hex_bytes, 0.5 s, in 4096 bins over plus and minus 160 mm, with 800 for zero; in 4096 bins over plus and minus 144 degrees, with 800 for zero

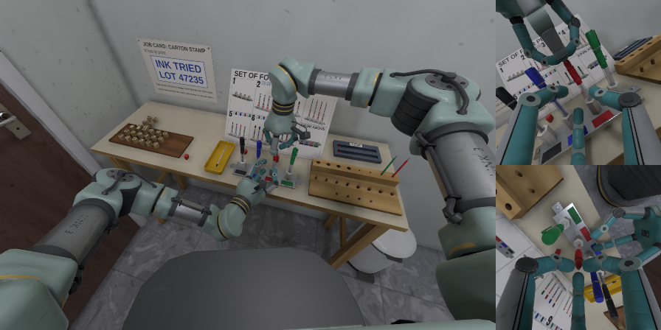R 95 451 469, 0 100 0, -99 0 -17, 14, tips 0 -15 132, 13 8 132, -13 7 132. L 65 510 433, 53 0 85, 85 0 -53, 37, tips 0 26 146, 23 -13 147, -23 -13 146. Base. Camera 594, 0 75 66, 100 0 0

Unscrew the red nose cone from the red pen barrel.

80A8088987FE7FA9AFE6F800800800800800800800800800800800800800800800BD8800800800800800800800800800800800800
